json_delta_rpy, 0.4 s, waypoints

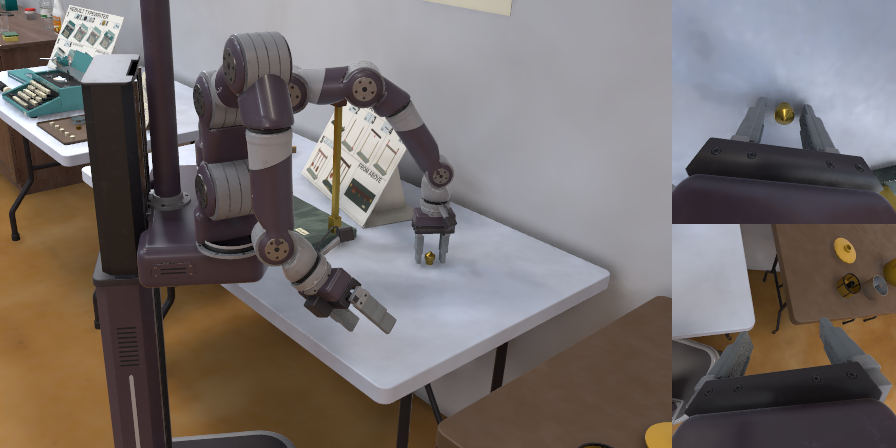R 279 -373 935, 71 -2 -71, 42 -79 44, 94. L 545 138 778, 0 0 -100, -100 7 0, 48. Base. Camera 32 -1428 1622, 16 89 -42, 99 -16 3

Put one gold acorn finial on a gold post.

{"right": {"position": {"x": 0.2, "y": 0.0, "z": -0.1}}, "left": {"position": {"x": 0.1, "y": 0.0, "z": 0.2}, "rotation": {"roll": 0.0, "pitch": 0.1, "yaw": 0.0}, "grip": 0.09}, "base": {"forward": 0.0, "left": -0.1, "turn_left": 0.0}}
